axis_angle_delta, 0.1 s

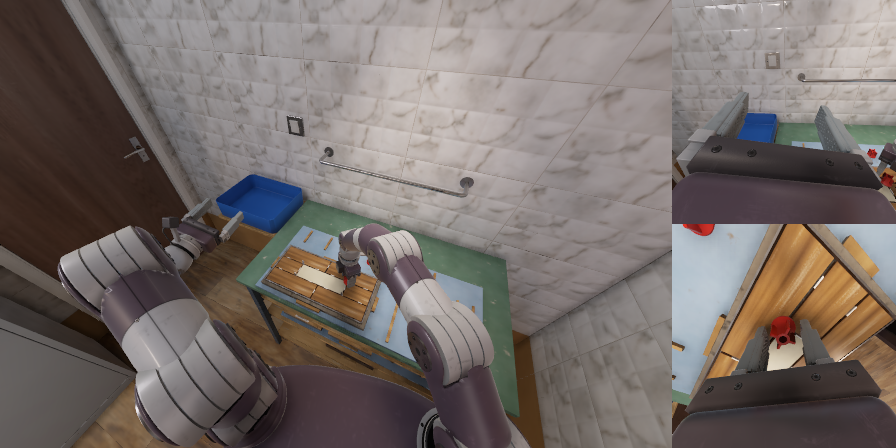R 495 61 71, 0 0 -100, -85 -53 0, 45. L 443 431 400, 98 -16 7, -14 -97 -21, 94. Base. Camera 23 18 826, 70 14 -70, 19 -98 0

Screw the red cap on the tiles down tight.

right position: -0.1 0.0 0.0; rotation: 0.00 0.00 1.00 9.9
left position: 0.0 0.0 0.0; rotation: 0.46 -0.89 0.02 0.1
base: 0.0 0.0 0.0
